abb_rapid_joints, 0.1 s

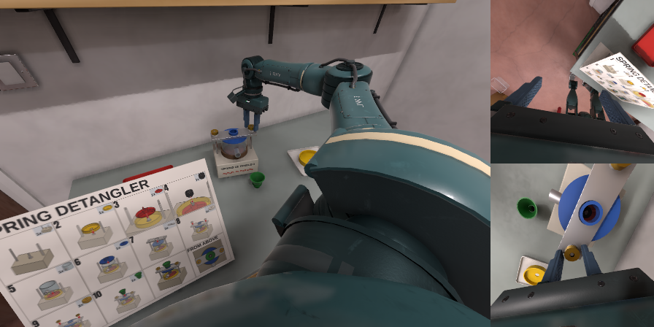R joints 102 70 -108 63 -83 86 -99, 464 -578 185, 0 0 -100, 100 0 0, 34. L joints 131 42 -112 90 -60 97 -136, 464 230 390, 0 0 -100, 0 -100 0, 110. Torso joints 459. Base. Head -51 41. Camera 82 -65 554, 47 -58 -66, -78 -63 0
T_ROB_R: MoveAbsJ [101.7,70.5,-107.8,62.7,-83.2,85.6,-98.7], vmax, fine, tool0;
T_ROB_R: g_MoveTo 34.2;
T_ROB_L: MoveAbsJ [131.4,41.8,-112.1,89.6,-60.2,97.5,-136.3], vmax, fine, tool0;
T_ROB_L: g_MoveTo 110.0;
Set_torso [458.7];
Set_base [0.0,0.0,0.0];
Set_head [-51.2,41.5];

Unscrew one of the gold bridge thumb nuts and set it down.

T_ROB_R: MoveAbsJ [101.1,70.3,-106.9,62.2,-83.2,86.0,-71.5], vmax, fine, tool0;
Set_base [-0.2,-0.1,0.0];
Set_head [-51.0,41.4];
